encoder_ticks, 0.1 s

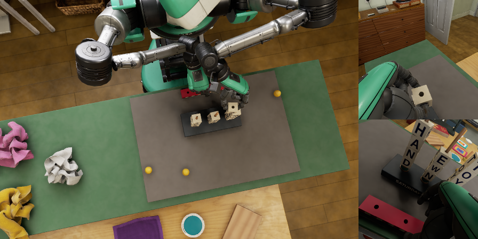R joints 143 21 -109 142 -111 71 -51, 351 36 870, 0 18 -98, 100 1 1, 38, tips 15 10 124, 15 83 126, 7 43 74, -10 40 66, -22 39 60. L joints 152 26 -103 116 -87 109 -13, 482 86 1051, 50 -10 -86, -19 -98 1, 15, tips 15 -25 124, 16 -67 125, 7 -45 63, -10 -42 56, -22 -41 51. Torso joints 139. Base. Camera 602 -119 1865, -13 3 -99, 19 98 0
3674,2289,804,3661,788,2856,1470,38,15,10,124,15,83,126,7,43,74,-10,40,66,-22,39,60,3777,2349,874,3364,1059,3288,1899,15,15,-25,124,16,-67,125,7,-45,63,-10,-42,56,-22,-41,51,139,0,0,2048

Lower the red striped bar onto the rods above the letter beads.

3668,2282,797,3664,774,2856,1484,38,15,10,124,15,83,126,7,43,74,-10,40,66,-21,40,59,3813,2263,867,3334,1156,3306,2004,0,16,-37,121,17,-55,122,7,-45,63,-11,-42,56,-21,-40,52,139,0,0,2048
